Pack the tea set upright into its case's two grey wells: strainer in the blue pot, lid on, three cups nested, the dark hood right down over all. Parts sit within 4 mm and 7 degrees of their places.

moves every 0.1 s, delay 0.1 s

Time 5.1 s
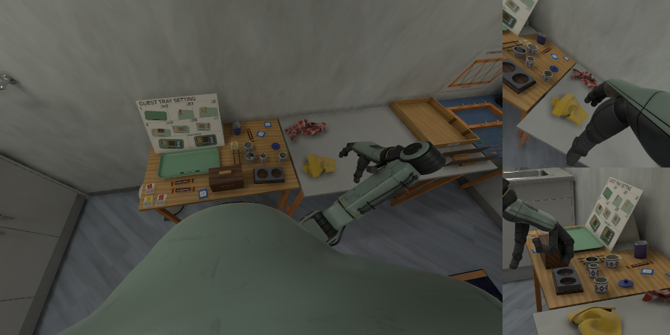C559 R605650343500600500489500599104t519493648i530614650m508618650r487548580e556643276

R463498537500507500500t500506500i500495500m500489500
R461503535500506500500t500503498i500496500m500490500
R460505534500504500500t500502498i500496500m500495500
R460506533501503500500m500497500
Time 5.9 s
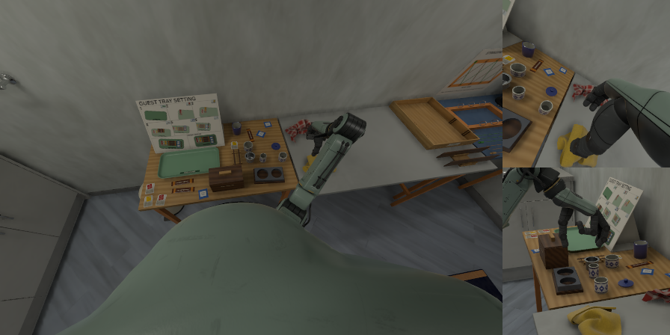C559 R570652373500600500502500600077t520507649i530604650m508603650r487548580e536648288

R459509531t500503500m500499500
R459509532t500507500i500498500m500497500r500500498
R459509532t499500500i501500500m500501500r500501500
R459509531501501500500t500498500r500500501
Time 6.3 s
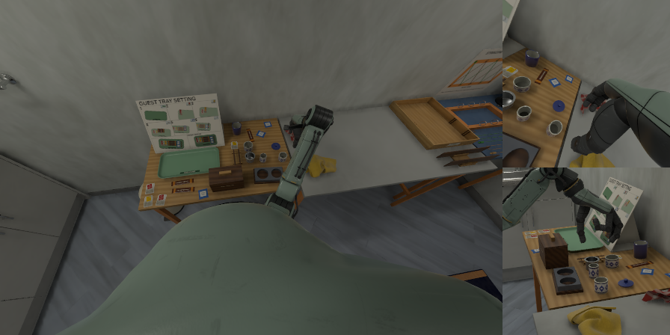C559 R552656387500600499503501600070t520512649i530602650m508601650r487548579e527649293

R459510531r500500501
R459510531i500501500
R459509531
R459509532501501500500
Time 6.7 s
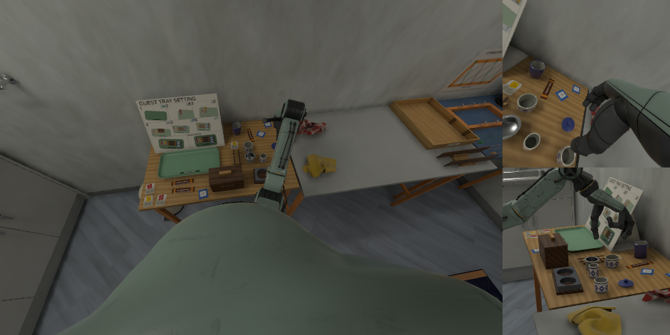C559 R534661400500600499504501600074t520509649i531603650m508603650r487549580e518647299

R459509532
R459510531501501500500
R460510531501501500500
R460510531501501500500
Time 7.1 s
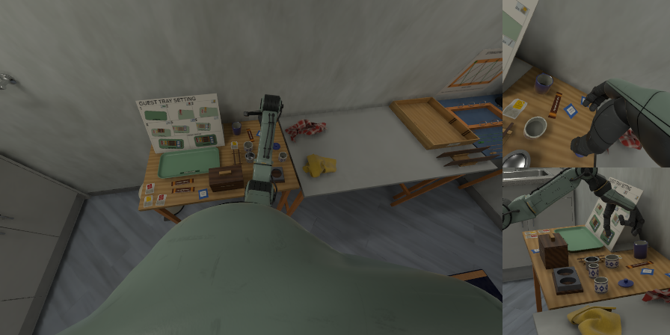C559 R516665414500600499505501600074t520509649i531603650m508603650r487549580e510644306

R459510531501501500500
R459510531501502500500
R460511531
R461514530502501500500
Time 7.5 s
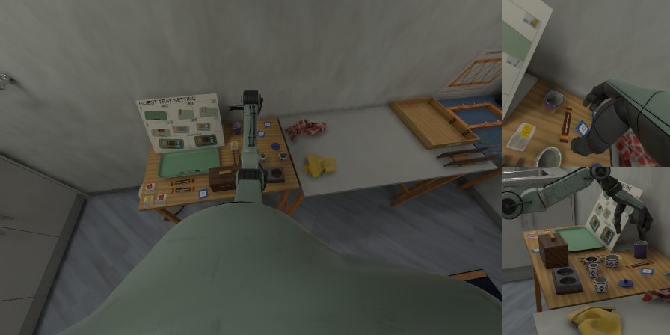C559 R498670428500600498508502600074t520509649i531603650m508603650r487549580e502637314

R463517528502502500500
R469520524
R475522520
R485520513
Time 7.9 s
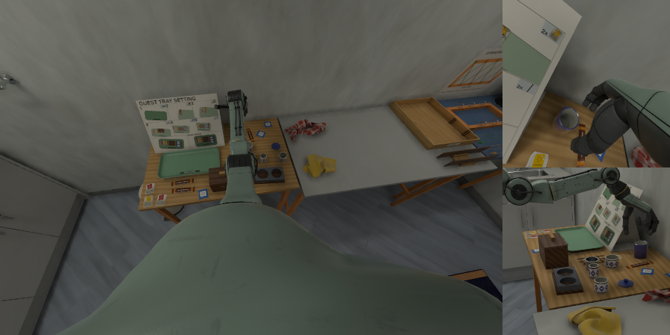C559 R482678439501600499509501600074t520509649i531603650m508603650r487549580e493627323

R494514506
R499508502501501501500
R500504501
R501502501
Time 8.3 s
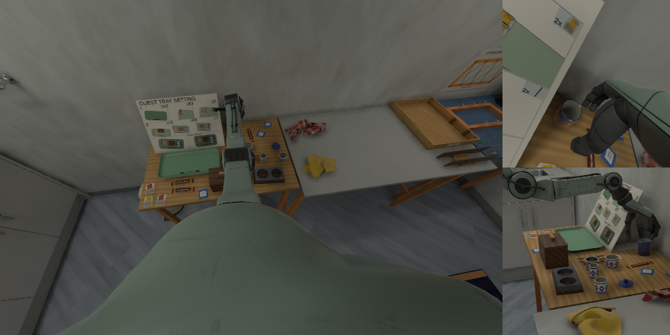C559 R479684442500600499510501599074t520509649i531603650m508603650r487549580e491622326

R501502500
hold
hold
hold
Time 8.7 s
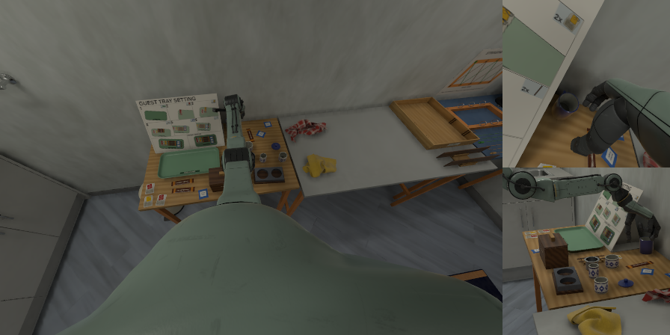C559 R479685442500600500510500599074t520509649i531603650m508603650r487549580e491622326

R502490499
R505480498500501500500
R515474494500502500500
R527475488500504500500
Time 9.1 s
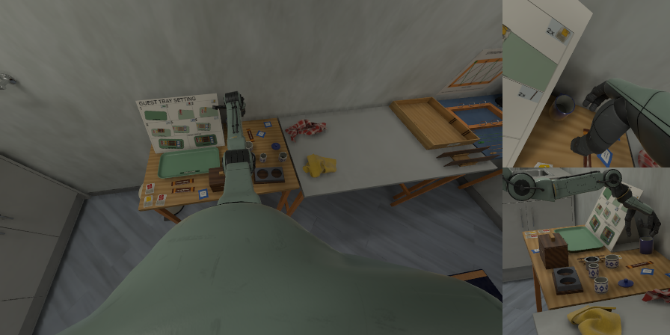C559 R481679441500600500511500599074t520509649i531603650m508603650r487549580e492623325

R538482482500506500500
R545490479499507500500
R549498478499508500500
R550503478499508500500
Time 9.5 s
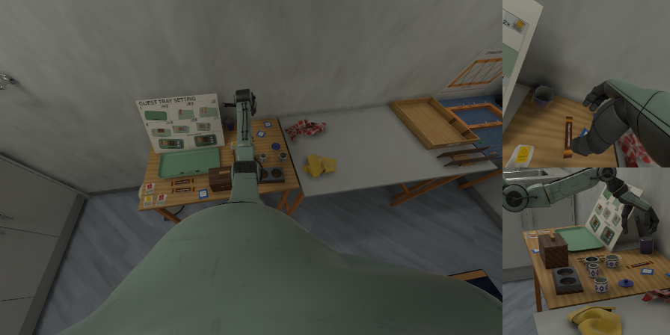C559 R498672433499600501520499598075t520509649i531603650m508603650r487549580e498631319

R550506478499508499500
R550507478499508499500
R549507478499507500500
R549506478499507500500
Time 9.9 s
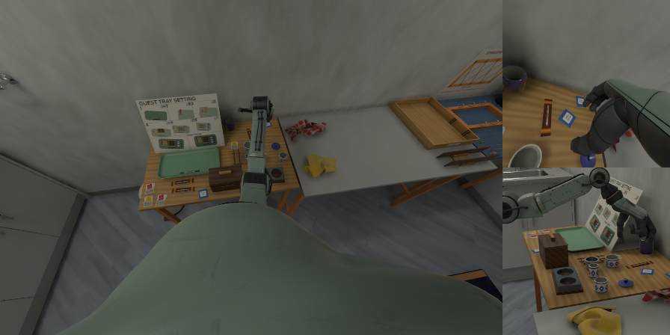C559 R520674424500600501532500595075t520509649i531603650m508603650r487549580e506639311

R549505479500508499500
R549505478500508499500
R549504478499507500500
R549503479499507500500
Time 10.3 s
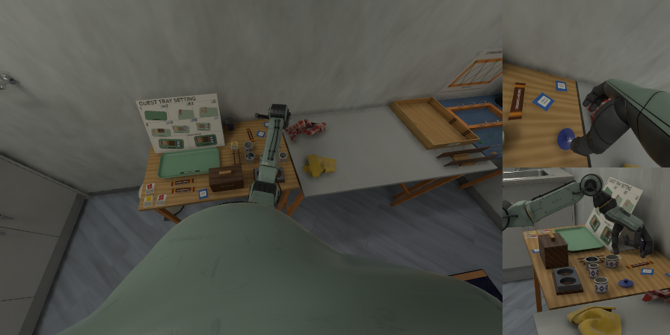C559 R541676414500600501542499591074t520509649i531603650m508603650r487549580e514644305

R549504479499507500500
R549504479500507500500
R549503479500507499500
R549502479500507499500
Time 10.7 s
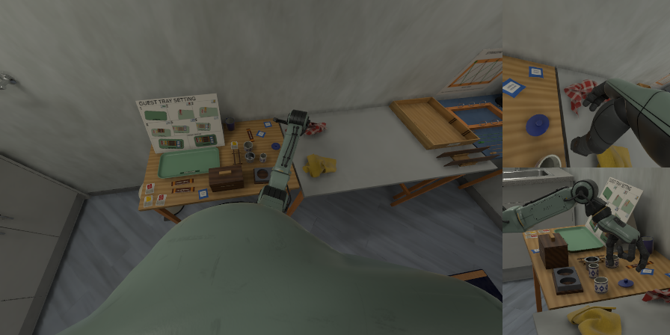C559 R563678405499600500552500586074t520509649i531603650m508603650r487549580e522646300

R549502479500507500500
R549502479499507500500
R549502479499507499500
R548501480500507499500
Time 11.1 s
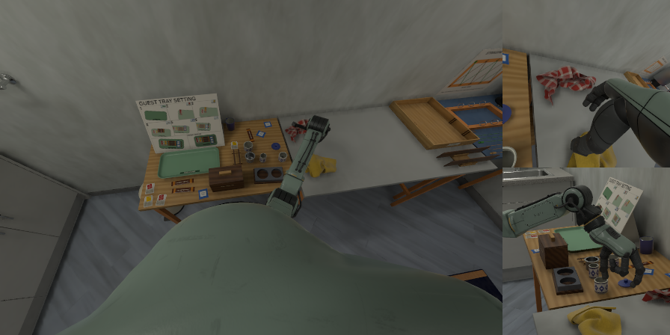C559 R585679396499600500560501580075t520509649i531603650m508603650r487549580e530645297

R545502481500506499500
R540501483500505499500
R529501487500504500500
R519500492500503500500
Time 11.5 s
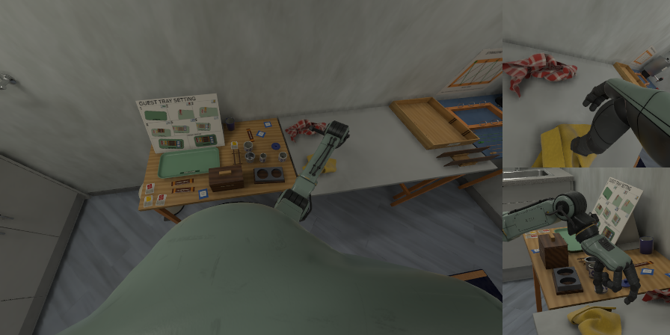C559 R604680388500600500567500574074t520509649i531603650m508603650r487549580e538643295

R509500496
hold
hold
hold
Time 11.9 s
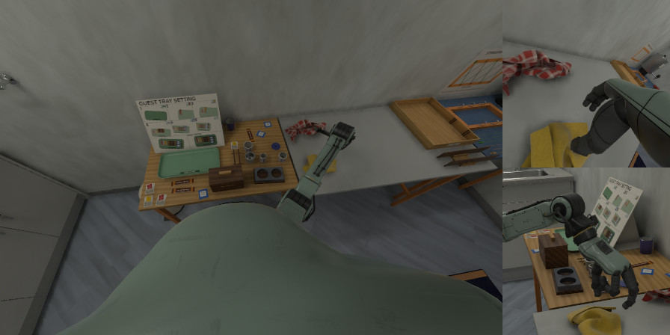C559 R607680386499600500568501573075t520509649i531603650m508603650r487549580e540643294

R500495500e499496500
R500487500e499488500
R500481500e499482500
R500482500e499481500
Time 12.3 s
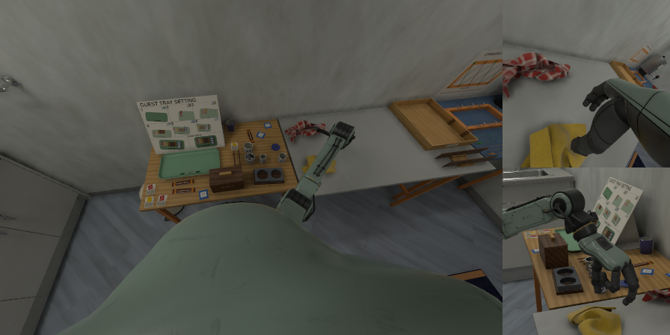C559 R607679386500600500568500573075t520509649i531603650m508603650r487549580e540644294

R500487500e499486500
hold
hold
hold
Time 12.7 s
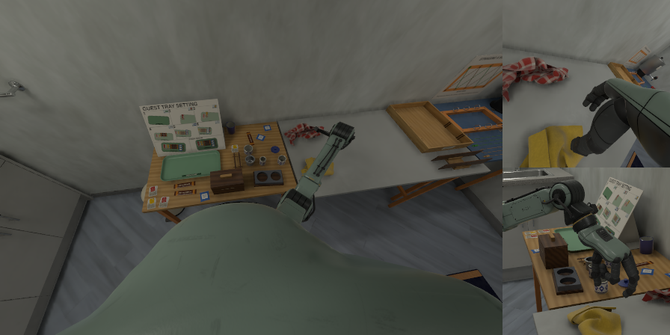C559 R607680387500600500568500573074t520509649i531603650m508603650r487549580e540642295

hold
hold
B501500503
B503500510
B506500520
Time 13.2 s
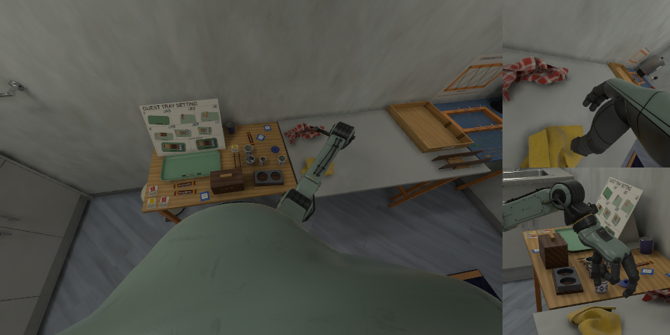C559 R607679387500600500568500573075t520509649i531603650m508603650r487549580e540643295

R498500501 B509500529
B512500537
R498501501 B514501545
B516501552
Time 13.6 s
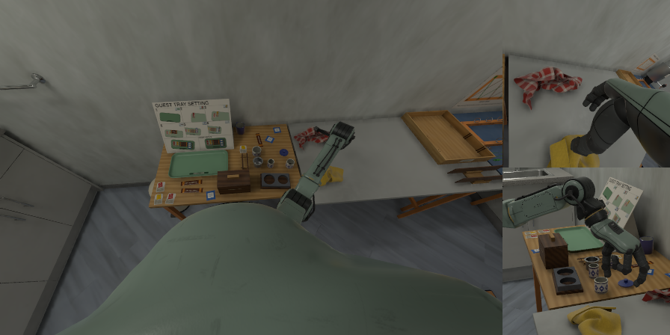C559 R607679387500600500568500573075t520509649i531603650m508603650r487549580e540643295

R499500501 B518501556
B519501560
B519501563
B520501564
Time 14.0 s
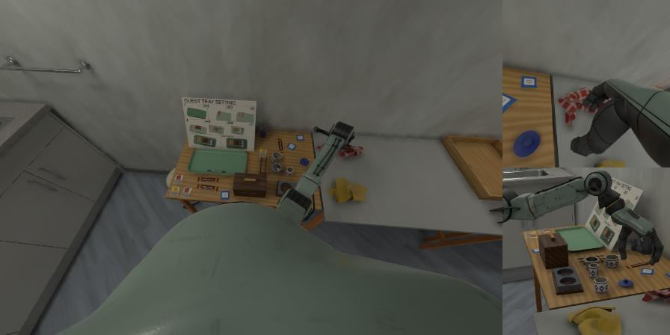C559 R607680387500600500568500573075t520509649i531603650m508603650r487549580e540643295

B520501564
B520501563
B519501560
B518501556
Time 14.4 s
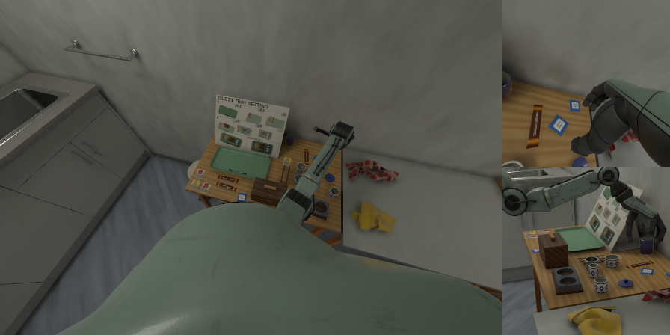C559 R607680387500600500568501573075t520509649i531603650m508603650r487549580e540642295

B516501550
B513501543
B511501536
B509501528
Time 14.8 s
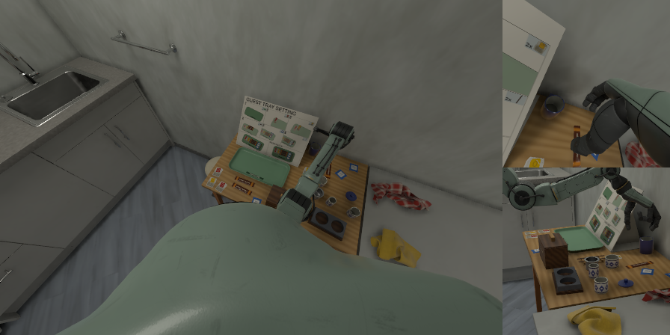C559 R607680387500600499568501573075t520509649i531603650m508603650r487549580e540642294

R501500499 B506500518
R502500498 B503500509
hold
hold
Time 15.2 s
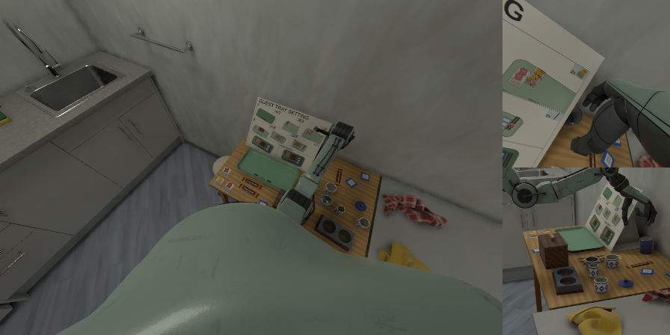C559 R607680386500600499568500573075t520509649i531603650m508603650r487549580e540642294

hold
hold
R500501501
R505506506500498500500
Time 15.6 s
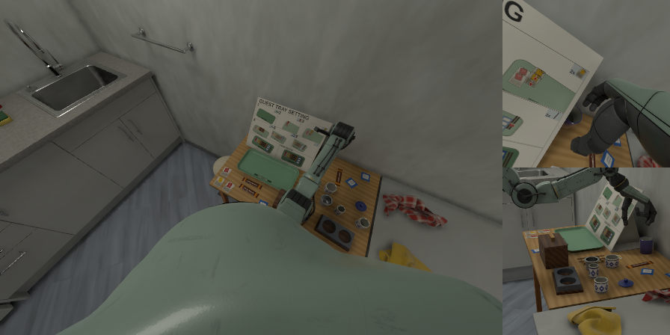C559 R607680386500600500568500573075t520509649i531603650m508603650r487549580e540643294

R510511513500496500500
R514518519500496500500
R515523521501496500500
R510520514501497499500
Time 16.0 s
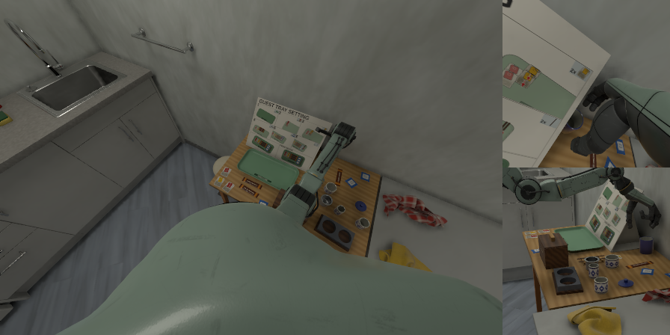C559 R611685392499600499565501576075t520509649i531603650m508603650r487549580e544638298

R506516512m501511500
R506516511m502514500
R505514511m502517499
R505509511m502519499
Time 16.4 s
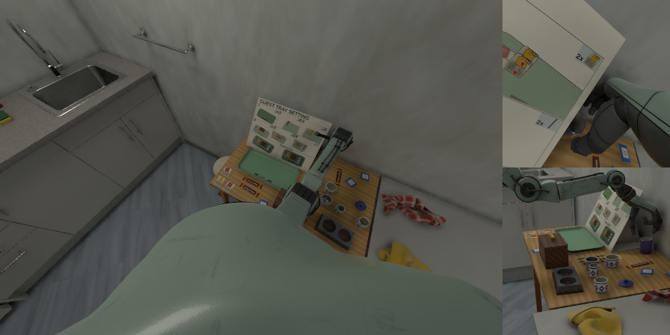C558 R614690395503600504564495577069t520509649i531603650m507592650r487549580e545638300

R505508511m502522498
R505507511494497505500m502523498
Rm503524497
Rm503524497
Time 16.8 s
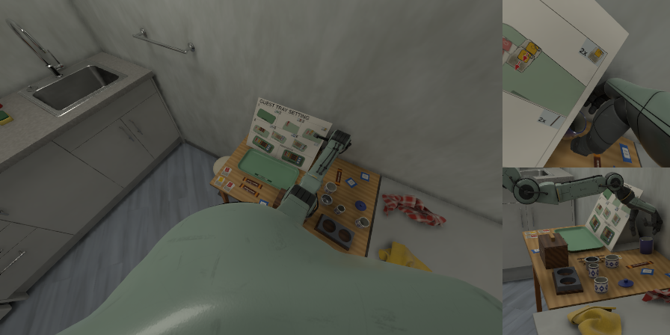C558 R614691395504600505564493576071t520509649i531603650m507595650r487549580e545639299

Rm503524496
Rm503524496
Rm503524496
R508502515m503524496
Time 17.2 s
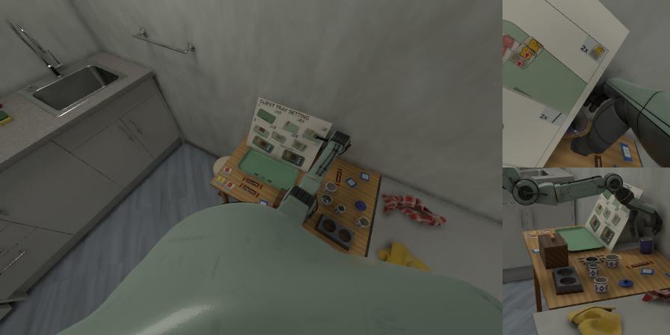C558 R614691395504600506565493576073t520509649i531603650m508600650r487549580e544640299

R510494513493497505500
R513485512m502524496
R517473510494498504500
R518463510496499503500m501524496
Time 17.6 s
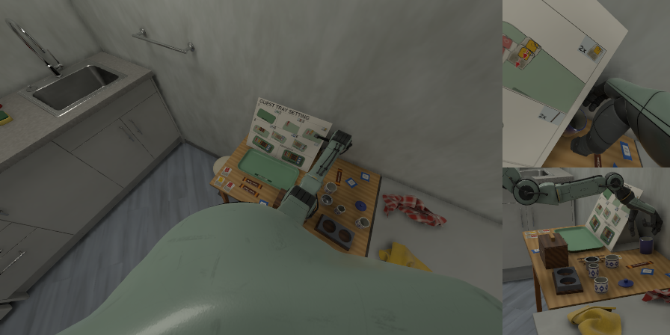C558 R614691393502600503565496576074t520509649i531603650m510601650r487549580e544639298

R511462512m500526495
R502470516m500527495
R497485519498497500500m501527495
R496497520m502526495
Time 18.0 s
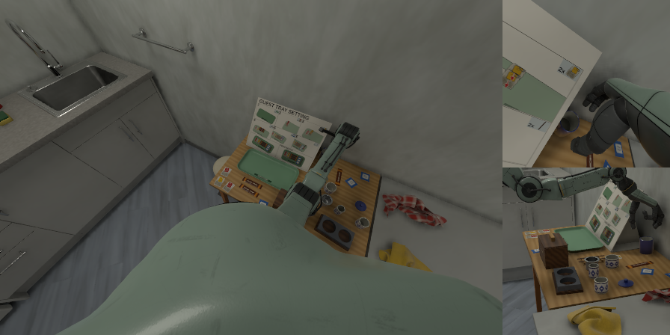C558 R614682392499600501566500575074t520509649i531603650m507601650r487549580e546637300

R500510519m503526495
R503521518498494500500m504524495
R504526517m505523495
R505528517m507519496
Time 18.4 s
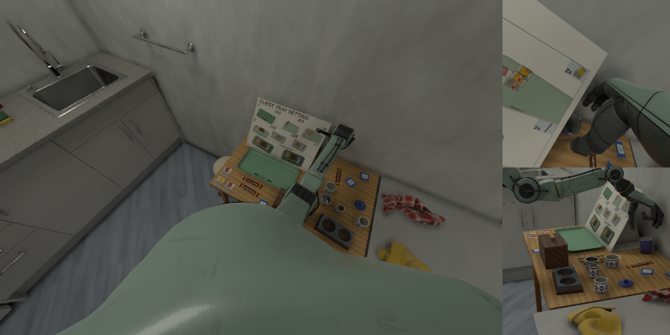C558 R614684395503600506567494574077t520509649i531603650m503608649r487549580e545639301

R506526518m508514497
R507518518m509510497
R508507517m509508498
R508502518m509506498
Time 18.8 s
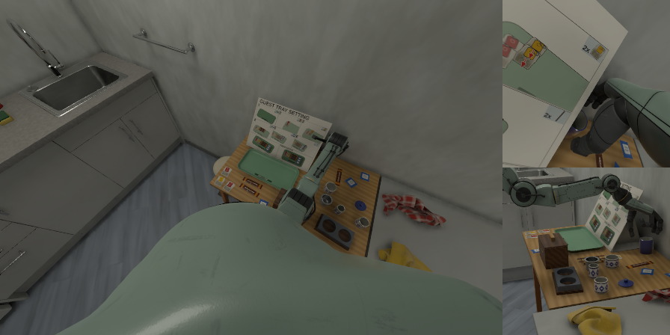C558 R613692394505600508567491574080t520509649i531603650m504614649r487549580e542642298

Rm509505499
Rm509508498
R505505517m510508498
hold
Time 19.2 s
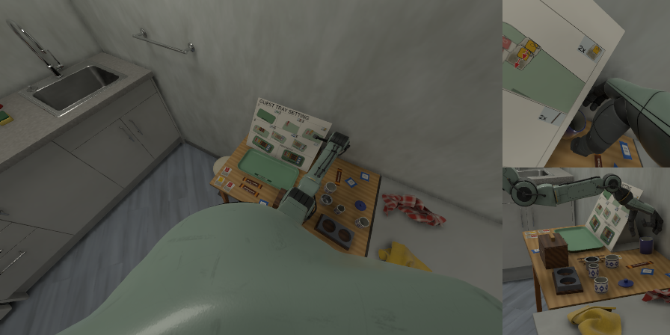C558 R614691395505600508567491574075t520509649i531603650m507604650r487549580e543641298

hold
hold
R500497518
R499486519m506514498
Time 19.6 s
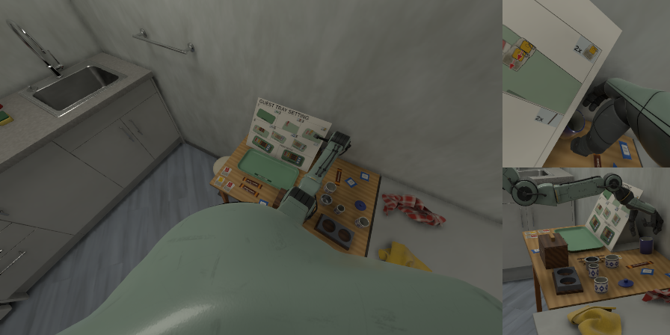C558 R615691395504600508567491574074t520509649i531603650m509602650r487549580e543641298

R499473520
R499462519
R505463513m506521497
R513473506m506524497
